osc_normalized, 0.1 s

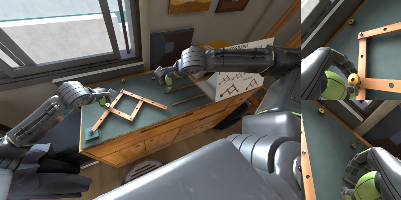R 417 -239 135, 0 0 -100, 100 -1 0, 30, tips 15 24 124, 24 69 126, 6 69 125, -10 41 66, -21 39 59. L 462 70 72, -1 1 -100, -96 26 1, 19, tips 15 -29 124, 23 -64 125, 6 -63 125, -10 -43 56, -22 -41 51. Base. Head -21 51. Camera 93 -29 494, 58 -23 -78, -36 -93 0

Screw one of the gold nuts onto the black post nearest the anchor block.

[0.000, 0.000, 0.000, 0.000, 0.000, 0.000, 0.38, 0.000, 0.000, 0.000, 0.000, 0.000, 0.000, 0.000, 0.000, 0.000, 0.000, 0.000, 0.000, 0.000, 0.000, 0.000, 0.000, -0.002, -0.022, 0.000, 0.000, 0.000, 0.91, 0.000, 0.000, 0.000, 0.000, 0.000, 0.000, 0.000, 0.000, 0.000, 0.000, 0.000, 0.000, 0.000, 0.000, 0.000, 0.000, 0.000, 0.000, 0.000, 0.000]
